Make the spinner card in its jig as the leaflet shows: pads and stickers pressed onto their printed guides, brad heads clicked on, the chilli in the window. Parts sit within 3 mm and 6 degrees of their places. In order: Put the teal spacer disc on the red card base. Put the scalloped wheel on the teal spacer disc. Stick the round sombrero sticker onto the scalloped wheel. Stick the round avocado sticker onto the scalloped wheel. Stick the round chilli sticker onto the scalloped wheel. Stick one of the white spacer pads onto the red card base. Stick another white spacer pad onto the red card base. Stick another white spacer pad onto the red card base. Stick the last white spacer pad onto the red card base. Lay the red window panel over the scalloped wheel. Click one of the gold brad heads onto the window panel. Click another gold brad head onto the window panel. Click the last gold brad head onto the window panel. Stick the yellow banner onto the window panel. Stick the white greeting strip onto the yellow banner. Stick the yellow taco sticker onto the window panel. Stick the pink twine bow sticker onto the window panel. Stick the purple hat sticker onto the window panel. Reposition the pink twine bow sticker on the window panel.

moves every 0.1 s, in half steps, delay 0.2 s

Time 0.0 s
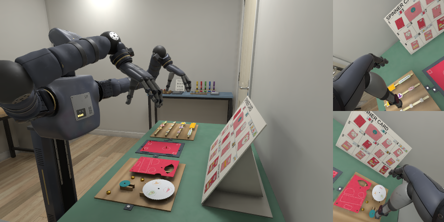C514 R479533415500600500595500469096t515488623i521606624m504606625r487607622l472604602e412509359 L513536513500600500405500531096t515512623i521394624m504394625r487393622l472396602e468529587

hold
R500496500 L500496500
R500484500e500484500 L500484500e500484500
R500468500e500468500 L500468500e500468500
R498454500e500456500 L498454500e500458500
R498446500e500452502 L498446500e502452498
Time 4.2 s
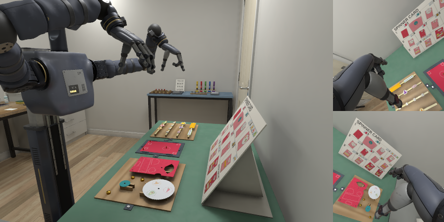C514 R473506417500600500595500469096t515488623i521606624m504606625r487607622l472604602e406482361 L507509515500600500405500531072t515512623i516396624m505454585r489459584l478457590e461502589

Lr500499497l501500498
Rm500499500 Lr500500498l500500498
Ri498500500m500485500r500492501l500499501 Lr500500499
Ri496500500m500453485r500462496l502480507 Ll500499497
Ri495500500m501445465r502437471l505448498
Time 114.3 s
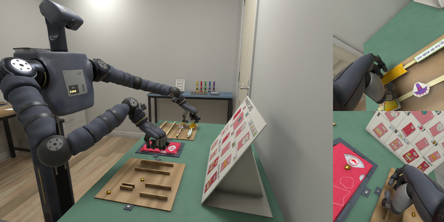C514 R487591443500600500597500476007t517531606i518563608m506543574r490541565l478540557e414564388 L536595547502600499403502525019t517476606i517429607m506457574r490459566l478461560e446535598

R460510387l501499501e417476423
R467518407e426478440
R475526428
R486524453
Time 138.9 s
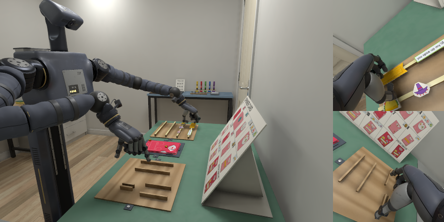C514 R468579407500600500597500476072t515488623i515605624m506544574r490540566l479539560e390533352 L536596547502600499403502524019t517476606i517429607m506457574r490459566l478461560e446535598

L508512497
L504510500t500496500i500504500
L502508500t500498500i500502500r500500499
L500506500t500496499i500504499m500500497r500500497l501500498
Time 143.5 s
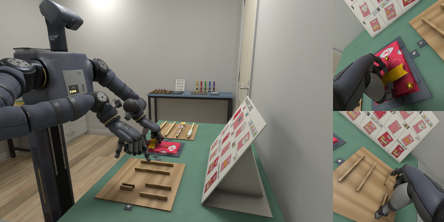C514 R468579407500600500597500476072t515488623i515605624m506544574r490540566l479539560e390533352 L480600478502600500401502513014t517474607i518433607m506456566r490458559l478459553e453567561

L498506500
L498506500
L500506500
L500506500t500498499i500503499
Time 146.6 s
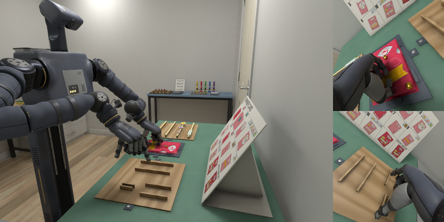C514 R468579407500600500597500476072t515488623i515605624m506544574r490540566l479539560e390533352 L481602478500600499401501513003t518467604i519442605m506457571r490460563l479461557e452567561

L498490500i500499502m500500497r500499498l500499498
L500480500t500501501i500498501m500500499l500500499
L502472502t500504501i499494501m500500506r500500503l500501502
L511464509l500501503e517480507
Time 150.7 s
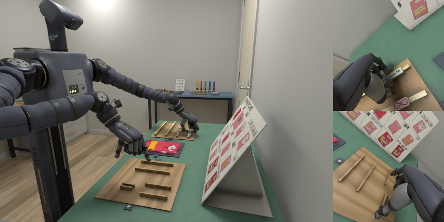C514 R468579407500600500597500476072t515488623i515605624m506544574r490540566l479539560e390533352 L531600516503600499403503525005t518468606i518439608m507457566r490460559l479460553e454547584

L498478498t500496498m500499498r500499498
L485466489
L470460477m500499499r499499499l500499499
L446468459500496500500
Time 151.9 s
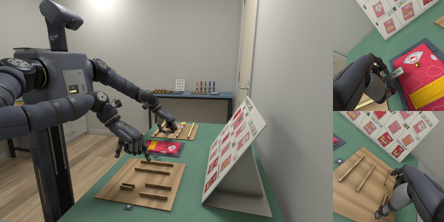C514 R468579407500600500597500476072t515488623i515605624m506544574r490540566l479539560e390533352 L496591491501600500402501517006t518468606i518439608m507455563r490458556l478458551e455555576

L446526461
L466526475500498502500
L481518486
L491510495
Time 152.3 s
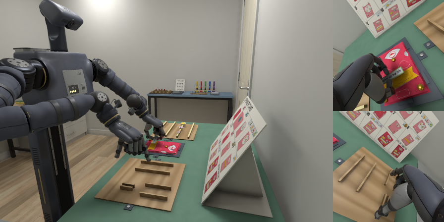C514 R468579407500600500597500476072t515488623i515605624m506544574r490540566l479539560e390533352 L482596480500600500401500514006t518468606i518439608m507455563r490458556l478458551e454564564

hold
hold
hold
L500504500500500496500
L498510500
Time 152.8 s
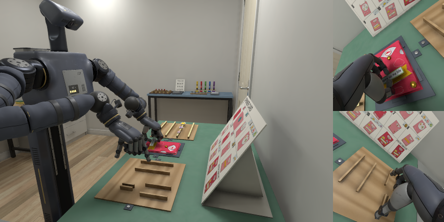C514 R468579407500600500597500476072t515488623i515605624m506544574r490540566l479539560e390533352 L480598479500600500401500513006t518468606i518439608m507455563r490458556l478458551e453566562

L498512502500500496500
L500510502
L500508500e502496502
L500508500
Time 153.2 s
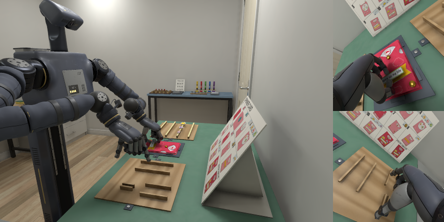C514 R468579407500600500597500476072t515488623i515605624m506544574r490540566l479539560e390533352 L480599479502600500401502513006t518468606i518439608m507455563r490458556l478458551e452567563

L500506500
L500506500
L500506500
L500506500t500497499i500503499r500499500
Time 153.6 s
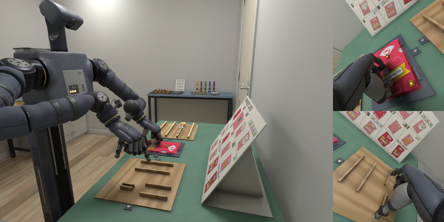C514 R468579407500600500597500476072t515488623i515605624m506544574r490540566l479539560e390533352 L480601479503600500401503513006t518468606i518439608m507455563r490458556l478458551e452566563

Lt500499500i500501500
Lt500501500i500499500r500501500
Lt500503500i500498500r500501500
hold
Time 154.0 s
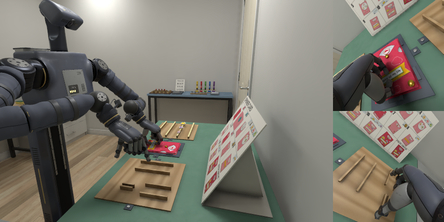C514 R468579407500600500597500476072t515488623i515605624m506544574r490540566l479539560e390533352 L480601479503600499401503513006t517468606i518439607m507455563r490457556l478458551e452566563

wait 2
Li499498501
Lt500502502
Li500497502
hold
Lt501502502
L500498500500500504500
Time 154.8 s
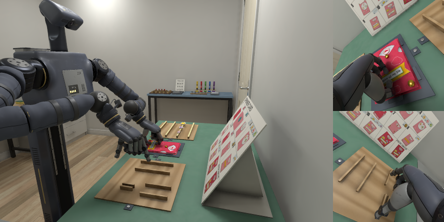C514 R468579407500600500597500476072t515488623i515605624m506544574r490540566l479539560e390533352 L481601479503600499401503513008t517470606i518437607m507455563r490458556l478458551e452566563

L500490500501500506500t500498501i499502501m500501511r500501510l501503509
L500488500t500495500i500505500
L500490500r500501508
L500496500t500496499i501506499
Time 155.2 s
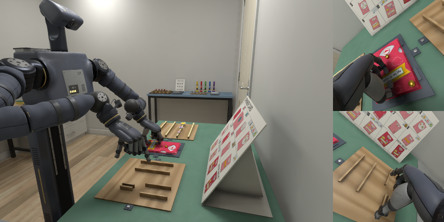C514 R468579407500600500597500476072t515488623i515605624m506544574r490540566l479539560e390533352 L480600479500600500401500513008t518470607i518437608m507457568r490460561l479461555e453566563

L500500500i500504500
L500504500
L500508500t500499500
L500512500
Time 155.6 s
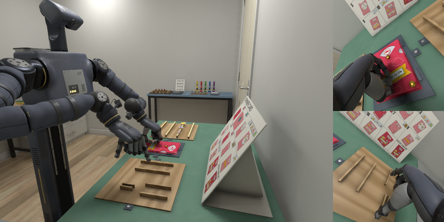C514 R468579407500600500597500476072t515488623i515605624m506544574r490540566l479539560e390533352 L480600479500600500401500513000t518465606i518443608m507457574r490460566l479461560e453566563

L500514502t500500499i501502498r500500499l500499499
L498514502t500497498i501504498m500500497r500500497l501500497
hold
L498510500502500502500m500500497r500500497l501500497
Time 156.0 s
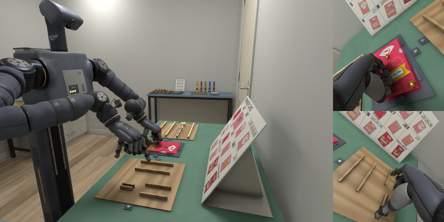C514 R468579407500600500597500476072t515488623i515605624m506544574r490540566l479539560e390533352 L481601479501600499401501513000t518464605i519445606m507457574r490460565l479461559e452566563

Lm500500497r500500497l501500497
Lm500500497
L496506500m500500497r500500497l500500498
L496498500m500500497r500499497l500500498
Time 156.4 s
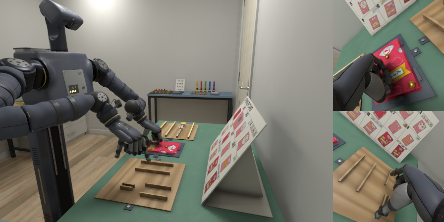C514 R468579407500600500597500476072t515488623i515605624m506544574r490540566l479539560e390533352 L481601479501600500401501513000t518461604i520447605m507456569r490460561l479461555e452566563

L496490500m500500497l500500498
L500480500t500501502i499496503m500500503r500500507l500500506
L502472504500502500500t500505502i499492502m499500506l499499505
L507464515500510500500t499514502i497484502l500500505
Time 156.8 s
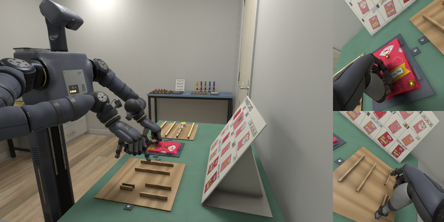C514 R468579407500600500597500476072t515488623i515605624m506544574r490540566l479539560e390533352 L480600479500600500401500513000t518461604i520448606m507456566r490460559l479461553e453566563

L517460533500520500500t498519501i497479500m500500502
L533470559500536500500t498517501i498483500m500500502e499434595
L546486584500552500500m500500503e481408628
L553496600500562500500e464392636
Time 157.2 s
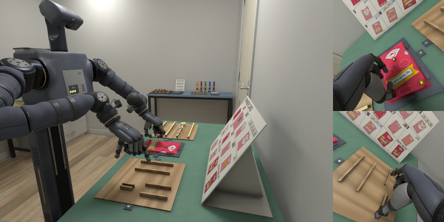C514 R468579407500600500597500476072t515488623i515605624m506544574r490540566l479539560e390533352 L483593484500600500403500524019t517477607i517429608m506456572r490460566l479461559e454562567

L558498603498564500500m500500501
L555498597498560500500
L550498588498554500500
L546500582498550500500
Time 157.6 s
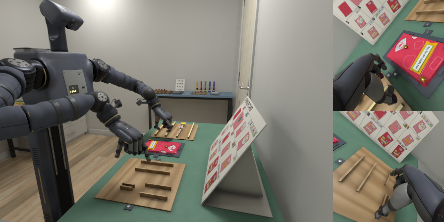C514 R468579407500600500597500476072t515488623i515605624m506544574r490540566l479539560e390534352 L493592502500600501419499559028t516483607i516423608m506457574r490460566l479461559e448541593

L545498580498548500500
L545500578498548500500
L545500580500550500500
L546500584500554500500
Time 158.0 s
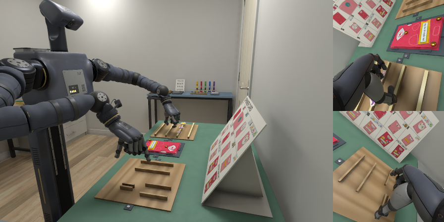C514 R468579407500600500597500476072t515488623i515605624m506544574r490540566l479539560e390533352 L504591522500600500450500587028t516483607i516423608m506457574r490460566l479461559e443528602

L548500586498558500500e526510480
L550502588498560498500
L550504588500558498500
L541512575500548500500
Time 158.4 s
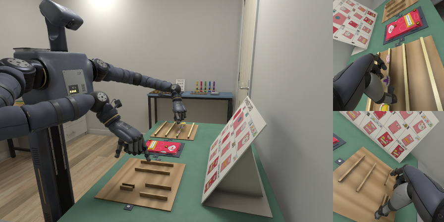C514 R468579407500600500597500476072t515488623i515605624m506544574r490540566l479539560e390533352 L515591541500600499488501599028t516483607i516423608m506457574r490460566l479461559e445528601

L533514559500538500500
L522514540502526500500
L512510525502516500500
L505506512502508500500
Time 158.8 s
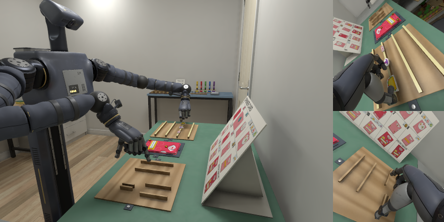C514 R468579407500600500597500476072t515488623i515605624m506544574r490540566l479539560e390533352 L522593554500600497518503598028t516483607i516423608m506457574r490460566l479461559e455533591

hold
hold
L500500498
L502506496
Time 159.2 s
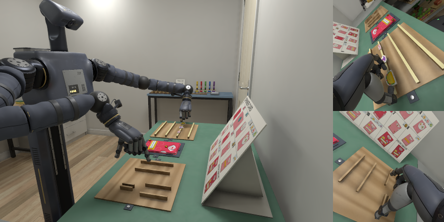C514 R468579407500600500597500476072t515488623i515605624m506544574r490540566l479539560e390533352 L524595558500600498525502597028t516483607i516423608m506457574r490460566l479461559e458534588

L501512494
L503516494
L503514494
L502512496
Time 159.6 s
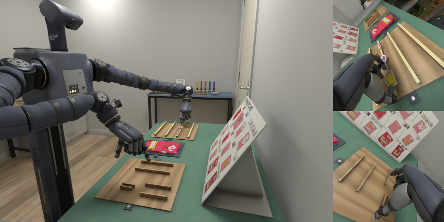C514 R468579407500600500597500476072t515488623i515605624m506544574r490540566l479539560e390533352 L524596556500600498525502597028t516483607i516423608m506457574r490460566l479461559e458535587

L500512498t501496499i500504500
L500508500t501497499i500502499r500500499
L500506500t500494499i500504499m500500497r500500497l500499498
Lt500500499i500501500m500499500r500499500l500500501
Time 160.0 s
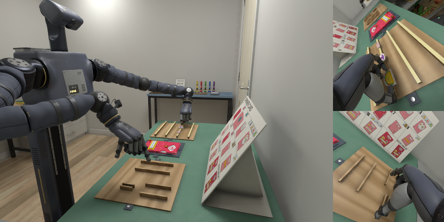C514 R468579407500600500597500476072t515488623i515605624m506544574r490540566l479539560e390533352 L525599556500600498525502597026t516482607i516424608m506457574r490460566l479461559e459536586

Lt500498500i500503500m500500499r500500499l501500500
Lt500497499i500503499m500500498r500499498l500500498
Lm500500497r500500497l501500497
Lt500496499i500503499m500500497r500500497
Lm500500497r500500497l500499498
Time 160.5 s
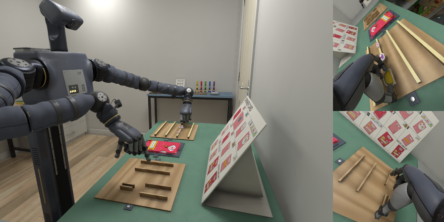C514 R468579407500600500597500476072t515488623i515605624m506544574r490540566l479539560e390533352 L525599556500600498525502597025t516481606i516427607m506456573r490460565l479461559e459536585

Lm500500497
Lm500500497r500499498l500499498
hold
L500500498t500495499i500505499m500500497r500499497l500499498
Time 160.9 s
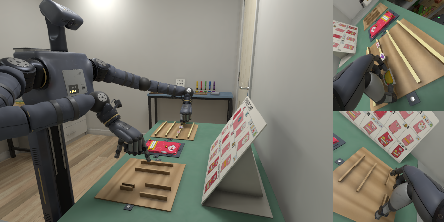C514 R468579407500600500597500476072t515488623i515605624m506544574r490540566l479539560e390533352 L525599556500600498525502597024t516480606i517426607m506456568r490459561l479460555e459536585

L500496498
L500488498
L497476494i501505499m500499498r499499498l500499498
L490466481502498500500
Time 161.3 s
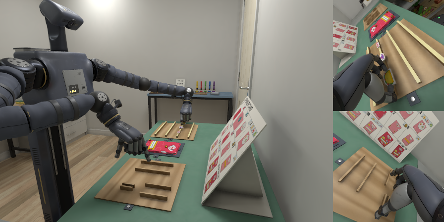C514 R468579407500600500597500476072t515488623i515605624m506544574r490540566l479539560e390533352 L525599556500600498525502597024t516480606i516427607m506456565r490458558l478459553e459536585

L480462460500496500500t501494499i501506499
L466474433500494500500
L454488410500492500500e478492526
L448496392500492500500t500495499r500499499e484494518
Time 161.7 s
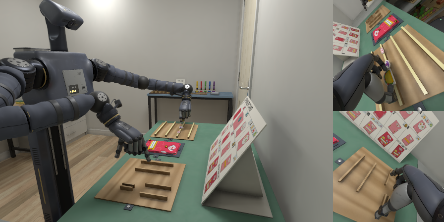C514 R468579407500600500597500476072t515488623i515605624m506544574r490540566l479539560e390533352 L522592550500600499523501597024t516480607i517427608m506455563r490458556l478458551e457534589

L446498386500490500500t500496499i501504498r500499500
L443500385500490500500m500500501r500500501l501501501
L443500385498490500500t500497499i500503499m500500502
L443500385498490500500r500501502l501501502
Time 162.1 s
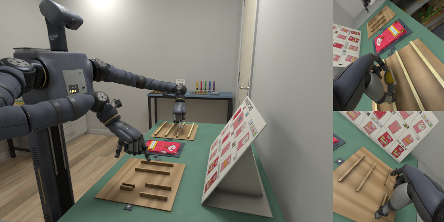C514 R468579407500600500597500476072t515488623i515605624m506544574r490540566l479539560e390533352 L511591527500600500517500599024t517480607i517427608m506455563r490457556l478458551e453533593

L446502386500490500500t500496499i500504499m500501502
L448504390500492500500e523518468
L451508398500492500500e525518464
L458518417500492500500
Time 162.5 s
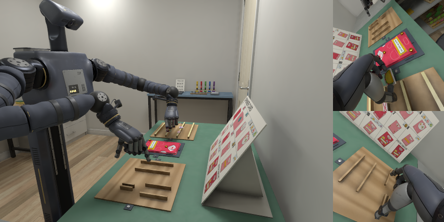C514 R468579407500600500597500476072t515488623i515605624m506544574r490540566l479539560e390533352 L499592502500600500510500600024t516480607i516427608m506456566r490458558l479459553e455537589

L468524439
L478524460498496500500
L488518475
L495510488
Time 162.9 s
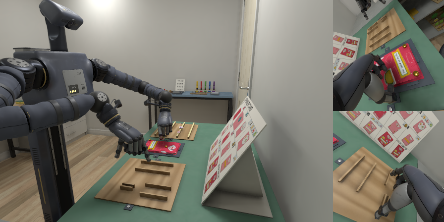C514 R468579407500600500597500476072t515488623i515605624m506544574r490540566l479539560e390533352 L491595487500600500506500600024t516480607i516427608m506456566r490458558l479459553e460542581

hold
hold
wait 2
L500506502
L500512500
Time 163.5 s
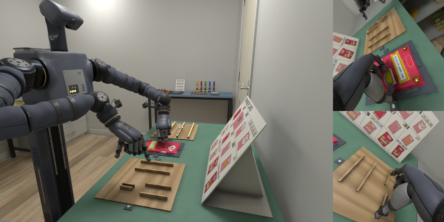C514 R468579407500600500597500476072t515488623i515605624m506544574r490540566l479539560e390533352 L490597484500600500505500600024t516480607i516427608m506456566r490458558l479459553e460544579

L500514500
L500510500
L500508500500498500500
L500506500
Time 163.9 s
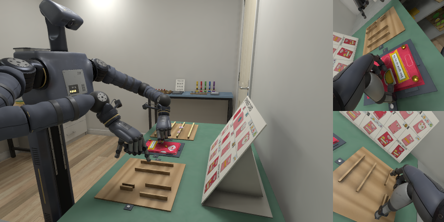C514 R468579407500600500597500476072t515488623i515605624m506544574r490540566l479539560e390533352 L490599484500600500505500600024t516480607i516427608m506456566r490458558l479459553e460545579

L500506500
L500506500
L500508500
L500508500t500497499i500503499
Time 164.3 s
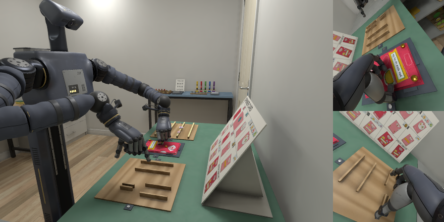C514 R468579407500600500597500476072t515488623i515605624m506544574r490540566l479539560e390533352 L490601484500600500504500600024t516480607i516427608m506456566r490458558l479459553e459545579

L500504500t500499500i500501500
L500502500t500501500i500499500
L500500500t499502500i500498500
Lt499503500i500497500
